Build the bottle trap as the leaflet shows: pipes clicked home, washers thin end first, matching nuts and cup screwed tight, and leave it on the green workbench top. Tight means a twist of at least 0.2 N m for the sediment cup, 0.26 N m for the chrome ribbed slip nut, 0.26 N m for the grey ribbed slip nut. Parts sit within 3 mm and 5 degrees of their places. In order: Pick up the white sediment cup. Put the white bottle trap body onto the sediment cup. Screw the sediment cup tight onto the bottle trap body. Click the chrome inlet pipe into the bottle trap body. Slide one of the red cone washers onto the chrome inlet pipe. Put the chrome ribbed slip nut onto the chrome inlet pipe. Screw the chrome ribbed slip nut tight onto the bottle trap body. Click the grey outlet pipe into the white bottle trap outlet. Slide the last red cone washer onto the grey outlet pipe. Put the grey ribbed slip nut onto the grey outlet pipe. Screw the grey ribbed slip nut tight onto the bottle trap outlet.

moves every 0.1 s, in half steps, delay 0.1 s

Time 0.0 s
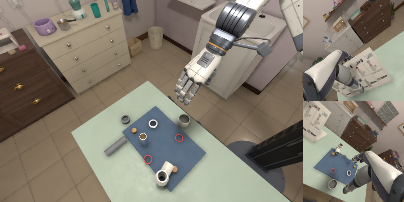C556 R533597323500600500424500435096t515488623i521606624m504606625r487607622l472604602e609544398 L551597211500600500576500565096t515512623i521394624m504394625r487393622l472396602e639577189

hold
R500494500 L500494500
R500482500e500482500 L500480500e500482500
R500466500e500464500 L500466500e500466500
R500460500e500456500 L500460500e500458500
R502470500e500468500 L502472500e500470500
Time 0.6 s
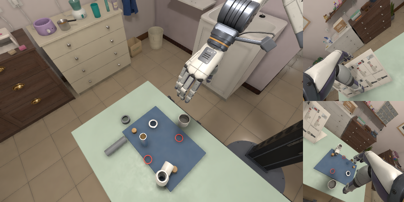C556 R533592323500600500424500435096t515488623i521606624m504606625r487607622l472604602e609540398 L550592211500600500576500565096t515512623i521394624m504394625r487393622l472396602e638573189

R500486500e500484500 L500486500e500484500
hold
hold
hold
hold
hold
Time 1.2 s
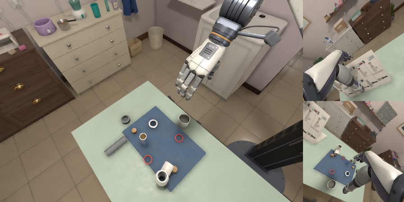C556 R533590323500600500424500435096t515488623i521606624m504606625r487607622l472604602e609536398 L550589211500600500576500565096t515512623i521394624m504394625r487393622l472396602e638569189

B500496500
B500488500
B500480500
B500473500
B500466500
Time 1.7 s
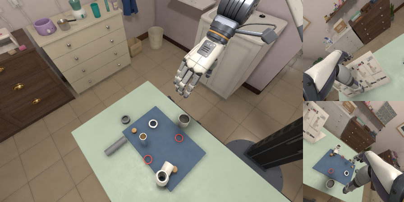C556 R531589326500600500424500435096t515488623i521606624m504606625r487607622l472604602e606536401 L548589213500600500576500565096t515512623i521394624m504394625r487393622l472396602e636569192

B500459500
B500453500
B500447500
B500442500
B500438499
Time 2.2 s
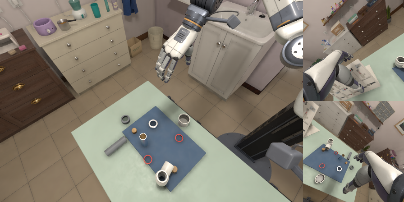C556 R515589344500600500424500435096t515488623i521606624m504606625r487607622l472604602e591536419 L533589231500600500576500565096t515512623i521394624m504394625r487393622l472396602e620569210

B500435499
B500432500
B500430500
B500429500
B500428500
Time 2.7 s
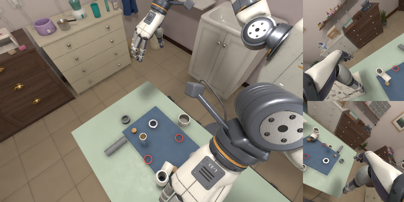C556 R492589372500600500424500435096t515488623i521606624m504606625r487607622l472604602e568536446 L509589259500600500576500565096t515512623i521394624m504394625r487393622l472396602e597569237

B500430500
B500431500
B500434500
B501436500
B501441499
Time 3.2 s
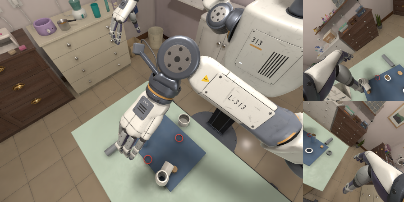C556 R464589404500600500424500435096t515488623i521606624m504606625r487607622l472604602e538536480 L482589291500600500576500565096t515512623i521394624m504394625r487393622l472396602e567569272

B499446499
B500451500
B501457500
B500464500
B500470500
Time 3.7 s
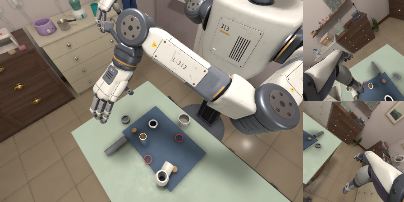C556 R448590423500600500424500435096t515488623i521606624m504606625r487607622l472604602e524536497 L465589311500600500576500565096t515512623i521394624m504394625r487393622l472396602e553569288

B500478500
B500485500
hold
L503500495 B500498507
B500500521
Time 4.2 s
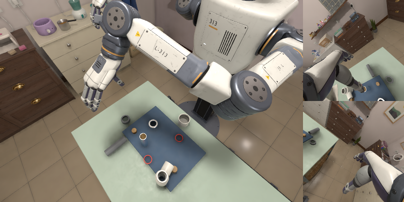C556 R441590431500600500424500435096t515488623i521606624m504606625r487607622l472604602e517536505 L458589319500600500576500565096t515512623i521394624m504394625r487393622l472396602e547569296

B500500538
B500500553
B500500560
B500500561
B500500554
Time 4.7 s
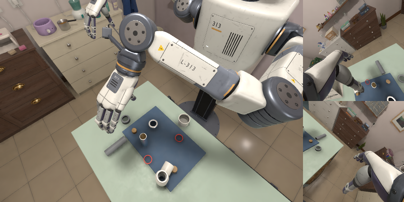C556 R438590408500600500435500424096t515488623i521606624m504606625r487607622l472604602e503536493 L473589299500600500565500576096t515512623i521394624m504394625r487393622l472396602e563569291

B500500541
B500500524
hold
hold
hold
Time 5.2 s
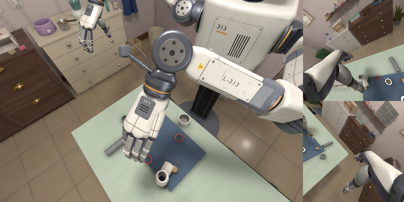C556 R439589388500600500445500417096t515488623i521606624m504606625r487607622l472604602e492536481 L487589285500600500555500583096t515512623i521394624m504394625r487393622l472396602e578569288

hold
hold
hold
Rr500499500
Ri501500500m501500500r500482501l500495503
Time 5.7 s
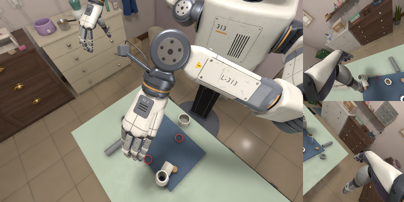C556 R439589389500600500445500417096t515488623i521606624m504606625r487607622l472604602e492536481 L487589285500600500555500583096t515512623i521394624m504394625r487393622l472396602e577569288

Ri502500500r501452490l503467506
Rm502500500r502437461l507440489
Ri502500500r502455449l507442460
Rl502469454
Rr501498480l501494469
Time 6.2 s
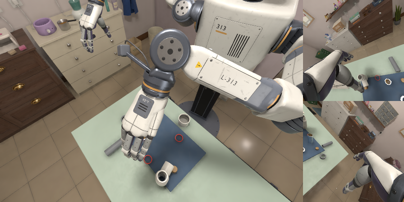C556 R439589389500600500445500417096t515488623i523605624m506606625r489540579l478539580e492536481 L487589285500600500555500583096t515512623i521394624m504394625r487393622l472396602e577569288

Rl501501491
Rr500500498l501500498
Rr500500498l501500498 Lr500501500
Li501500500m501500500r500518501l500505503
Rr500500498 Li502500500r501548490l503533506
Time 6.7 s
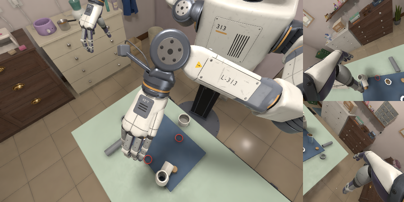C556 R439589389500600500445500417096t515488623i524605624m506606625r490540567l479539561e492536481 L487589285500600500555500583096t515512623i521394624m504394625r487397622l472396603e577569288

Li502500500m502500500r502563461l507560489
Lr502545449l507558460
Lr501518457l502531454
Li501500500l501506469
Lr501500493l501499491
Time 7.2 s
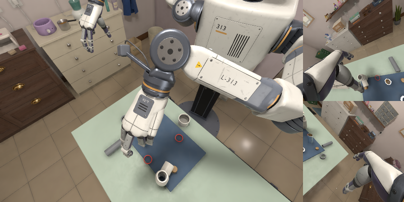C556 R439589389500600500445500417096t515488623i524605624m506606625r490540566l479539560e492536481 L487589285500600500555500583096t515512623i523394624m506394625r489460570l478462566e577569288

Ll501500498
R500502500 Ll501500498
R502510498502498498500 Lr500500499
R505522493501496496500e484514499
R508534488503494495500e473526498
R511546483505492493500e467534497
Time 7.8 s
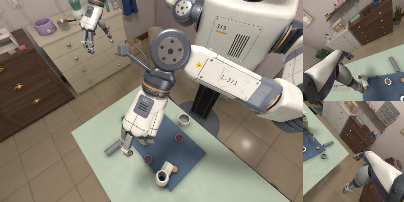C556 R440591388501600501446501416096t515488623i524605624m506606625r490540566l479539560e491537481 L487589285500600500555500583096t515512623i524395624m506394625r490460566l479461560e577569288

R516558480507488492500e458542493
R523568475506486491500e453550489
R530576469506484491500e448556484
R537580464508482490500e442566477
R544584456508478490500e439572474
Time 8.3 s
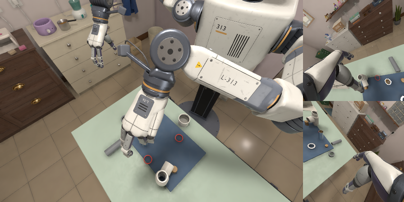C556 R445607383508599506455509411096t515488623i524605624m506606625r490540566l479539560e480548479 L487589285500600500555500583096t515512623i524395624m506394625r490460566l479461560e577569288

R553588450508476490500e437580464
R562588446506474491500e440586455
R572584442507472492500e442592449
R581580438505470495500
R589576436503468495500
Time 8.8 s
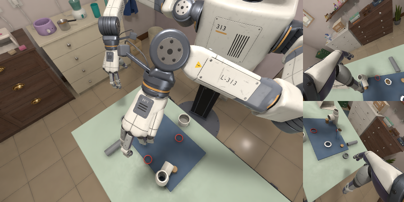C556 R459628371514598515476518405096t515488623i524605624m506606625r490540566l479539560e464569469 L487589285500600500555500583096t515512623i524395624m506394625r490460566l479461560e577569289

R594566433502468498500e459596421
R601558434498466500500e468592415
R605546435496468501500e476586413
R608538439494468501500e485584409
R612530440492468502500e492580404
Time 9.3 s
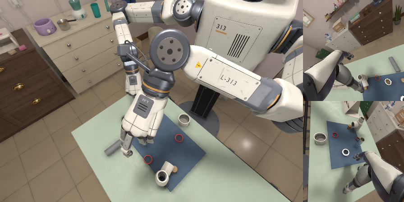C556 R483644355511598519504519402096t515488623i524605624m506606625r490540566l479539560e455593449 L487589285500600500555500583096t515512623i524395624m506394625r490460566l479461560e577569289

R609520444491470504500
R606512449489474504500
R599504457486476503500
R596498461486478503500
R587494467486480503500
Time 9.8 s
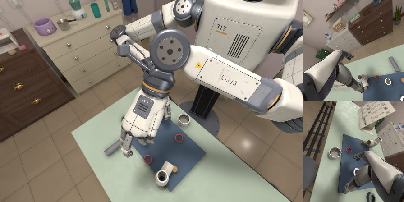C556 R512649340503599512530510405096t515488623i524605624m506606625r490540566l479539560e456613422 L487589285500600500555500583096t515512623i524395624m506394625r490460566l479461560e577569289

R580492473488482502500
R569490477488486502500
R556490482490488500500
R547490488492490500500
R533492493494494499500
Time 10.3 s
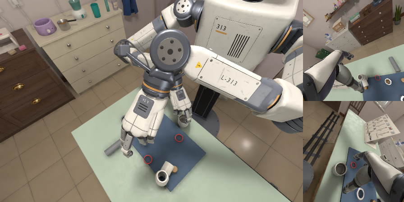C556 R529647334500600503541503409096t515488623i524605624m506606625r490540566l479539560e460620409 L487589285500600500555500583096t515512623i524395624m506394625r490460566l479461560e577569289

R520496496496496501500
hold
R502500500
hold
hold
R500516500
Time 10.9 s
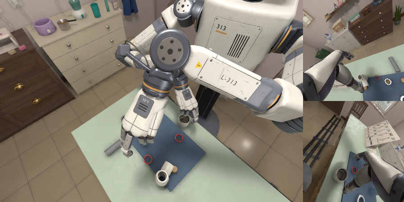C556 R534646333500600500545500411096t515488623i524605624m506606625r490540566l479539560e462622405 L487589285500600500555500583096t515512623i524395624m506394625r490460566l479461560e577569289

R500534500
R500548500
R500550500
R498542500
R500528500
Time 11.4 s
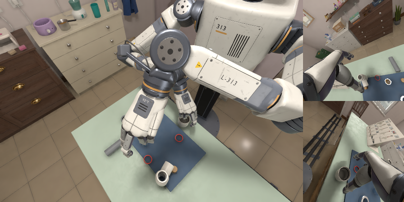C556 R534654333500600500545500410096t515488623i524605624m506606625r490540566l479539560e463625409 L487589285500600500555500583096t515512623i524395624m506394625r490460566l479461560e577569288

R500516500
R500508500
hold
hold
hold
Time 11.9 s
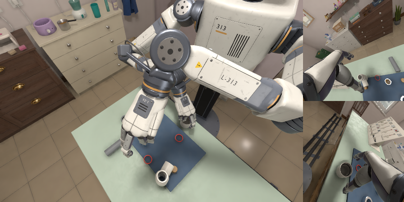C556 R533658333500600500545500411096t515488623i524605624m506606625r490540566l479539560e464626411 L487589285500600500555500583096t515512623i524395624m506394625r490460566l479461560e577569289

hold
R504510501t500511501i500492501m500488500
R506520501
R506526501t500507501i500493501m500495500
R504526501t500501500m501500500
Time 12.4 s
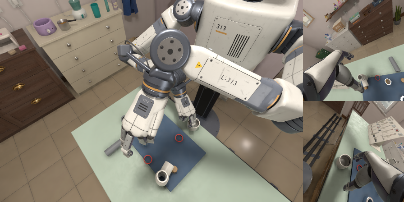C556 R534661333500600500545500410084t515498624i524598625m506596625r490540566l479539560e465628411 L487589285500600500555500583096t515512623i524395624m506394625r490460566l479461560e577569288

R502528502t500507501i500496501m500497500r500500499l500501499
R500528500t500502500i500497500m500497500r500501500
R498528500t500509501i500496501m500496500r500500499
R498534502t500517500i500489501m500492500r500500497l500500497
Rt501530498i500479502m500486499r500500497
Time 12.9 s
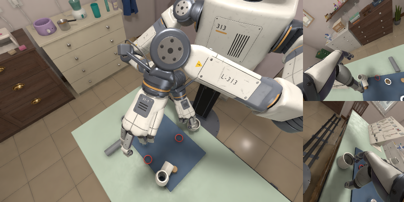C556 R535665332501600497544497410080t515504625i522603624m506594625r490540566l479540559e466629414 L487589286500600500555500583096t515512623i524395624m506394625r490460566l479461560e577569288

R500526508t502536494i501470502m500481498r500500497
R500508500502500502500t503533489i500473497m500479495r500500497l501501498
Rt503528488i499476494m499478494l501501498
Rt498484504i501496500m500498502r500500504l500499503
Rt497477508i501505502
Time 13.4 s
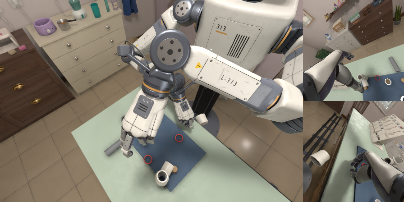C556 R535669333501600499544499410004t518548616i522566623m506567621r490540561l479540555e466630414 L487589285500600500555500583096t515512623i524395624m506394625r490460566l479461560e577569288

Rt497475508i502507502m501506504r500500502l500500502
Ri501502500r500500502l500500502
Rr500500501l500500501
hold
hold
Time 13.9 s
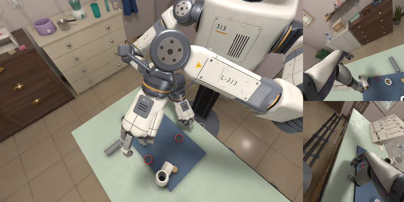C556 R535669333500600500544499410031t515524624i524569625m507570625r490540566l479539559e466630414 L487589285500600500555500583096t515512623i524395624m506394625r490460566l479461560e577569288

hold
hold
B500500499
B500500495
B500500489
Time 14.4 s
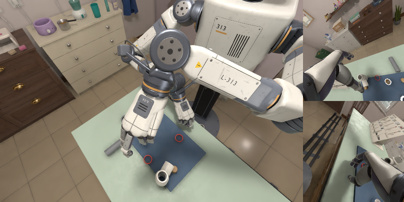C556 R534669333500600500544499410031t515523624i524569625m507570625r490540566l478539560e466630415 L487589286500600500555500583096t515512623i524395624m506394625r490460566l479461560e577569289

B500500481
B500500473
B500500465
B500500459
B500500452
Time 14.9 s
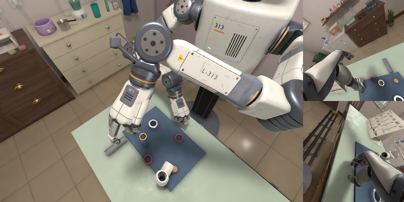C556 R529669338500600500537499407031t515523624i524569625m507570625r490540566l478539560e468630424 L477589294500600500562500578096t515512623i524395624m506394625r490460566l479461560e568569290

B500500445
B500500440
B500500436
B500500431
B500500426
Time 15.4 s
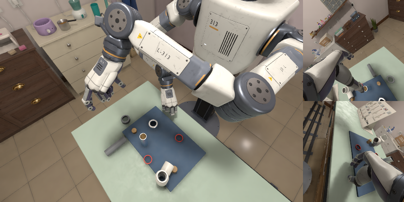C556 R517669352500600499516499401031t515523624i524569625m507570625r490540566l478539560e475630450 L457589320500600500577500564096t515512623i524395624m506394625r490460566l479461560e545569297

B500500422
B500500421
B500500418
B500500418
B500500416
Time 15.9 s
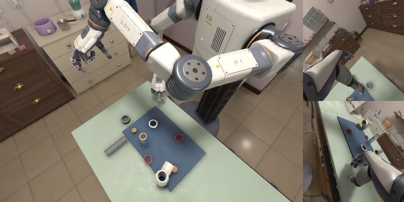C556 R505669376500600499487499401031t515523624i524569625m507570625r490540566l478539560e493630481 L439589363500600500592500539096t515512623i524395624m506394625r490460566l479461560e516569315

B500500417
B500500419
B500500420
B500500421
B500500425
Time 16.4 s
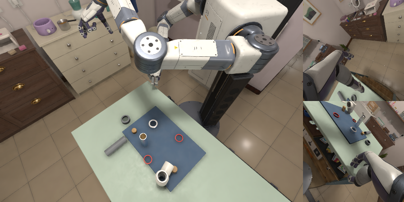C556 R501669403500600499457499410031t515523624i524569625m507570625r490540566l478539560e522630507 L434589411500600500600500508096t515512623i524395624m506394625r490460566l479461560e492569342

B500500430
R500500500 B500500434
B500500438
B500500444
B500500451
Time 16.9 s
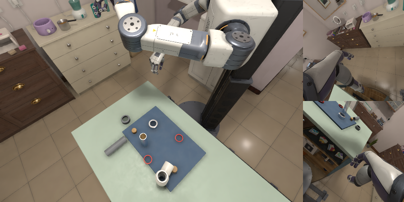C556 R504669426500600499435499424031t515523624i524569625m507570625r490540566l478539560e552630521 L441589452500600500598500482096t515512623i524395624m506394625r490460566l479461560e480569370

B500500457
B500500463
B500500471
B500500478
B500500486
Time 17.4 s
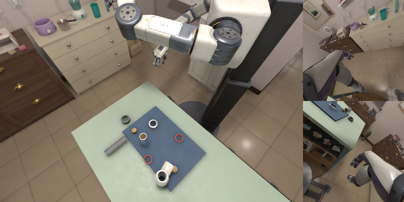C556 R509669440500600499423499436031t515523624i524569625m507570625r490540566l478539560e573630526 L451589475500600500594500466096t515512623i524395624m506394625r490460566l479461560e476569389

B500500493
hold
hold
hold
R500504500 L500504500
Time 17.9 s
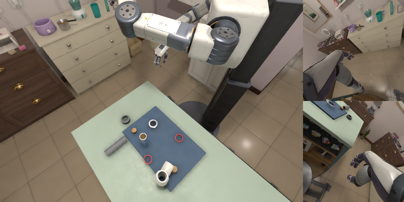C556 R510669442500600500422499437031t515523624i524569625m507570625r490540566l478539560e574630526 L453589478500600500593500464096t515512623i524395624m506394625r490460566l479461560e475569390

R500514500e500514500 L500514500e500514500
R500528500e500528500 L500528500e500528500
R500540500e500540500 L500540500e500540500
R500548500e502544500 L500548500e500546500
R500554500e504548499 L500556500e500550498
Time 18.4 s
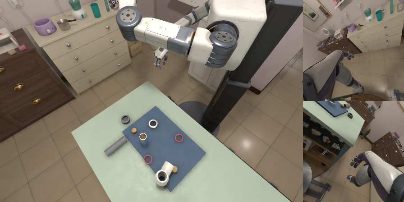C556 R510674442500600500422499437031t515523624i524569625m507570625r490540566l478539560e574635526 L453594478500600500593500464096t515512623i524395624m506394625r490460566l479461560e475574390

R500550500e502546500 L500552500e500548500
R500546500e500546500 L500546500e500546500
R500546500e500546500 L500544500e500546502
R500548500e502548500 L500548500e500548500
R500544500e500544500 L500544500e500544500
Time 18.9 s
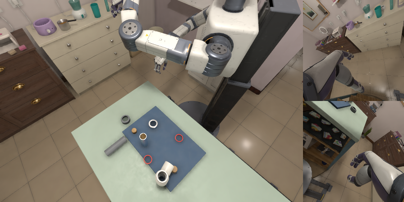C556 R510688442500600500422499437031t515523624i524569625m507570625r490540566l478539560e575649526 L453608478500600500593500464096t515512623i524395624m506394625r490460566l479461560e475589390

R500542500e500544500 L500542500e500542500
R500544500e500544500 L500544500e500544500
R500542500e500544500 L500542500e500544502
R500540500e498542500 L500540500e500542502
R500542500e500544500 L500544500e500542500
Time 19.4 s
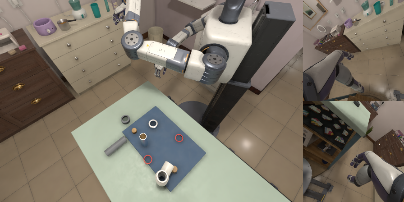C556 R509698442500600500422499437031t515523624i524569625m507570625r490540566l478539560e575658526 L453618478500600500593500464096t515512623i524395624m506394625r490460566l479461560e475597390

R500546500e500544500 L500546500e500544500
R500544500e500544500 L500542500e500542500
R500544500e500544500 L500544500e500544500
R500542500e500544500 L500542500e500544502
R500534500e496540501 L500536500e500538502
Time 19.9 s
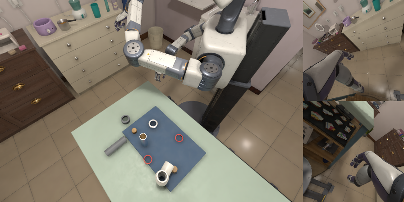C556 R510710442500600500422499437031t515523624i524569625m507570625r490540566l478539560e575671526 L453630478500600500593500464096t515512623i524395624m506394625r490460566l479461560e475611390

R500522500e495530503 L500522500e502526502
hold
hold
hold
R500502500
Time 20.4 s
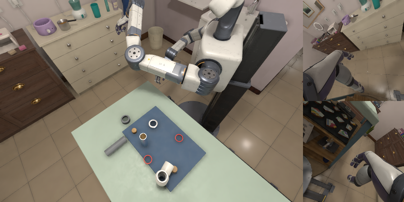C556 R510714442500600499422499437031t515523624i524569625m507570625r490540566l478539560e574675526 L453634478500600500593500464096t515512623i524395624m506394625r490460566l479461560e475614390

hold
Rt500498500i500503500m500502500
R504512501500498500500t500486500i500514500m500514500
R511528504500496500500t500476500i500524500m500524500
R520552506500492500500
R527572511500490500500
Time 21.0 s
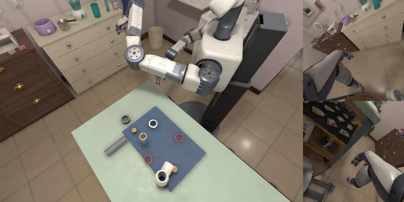C556 R510716442500600500423499436056t515512624i524582625m507583625r490540566l478539560e575675526 L453634478500600500593500464096t515512623i524395624m506394625r490460566l479461560e475614390

R533592513500486500500
R540604514500484500500
R544612513500480500500
R546614507500478500500
R552608487500472500500
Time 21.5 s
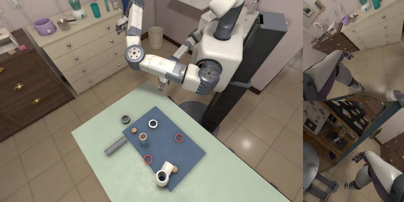C556 R519739445500600500432500427080t515499624i524594625m507594625r490540566l478539560e585677527 L453634478500600500593500464096t515512623i524395624m506394625r490460566l479461560e475614390

R559594459500462500500
R562578434500454500500 L500500500
R563568419500452500500
R564564415500452500500
R565562413500450500500
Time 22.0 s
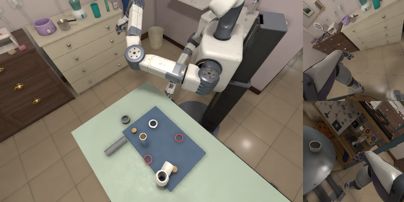C556 R533762434500600500459500409080t515499624i524594625m507594625r490540566l478539560e582683521 L453634478500600500593500464096t515512623i524395624m506394625r490460566l479461560e475614390

R568558414500454500500e447532444
R568554416500462500500
R570552416500468500500
R574550415500472498500
R571546422500478498500
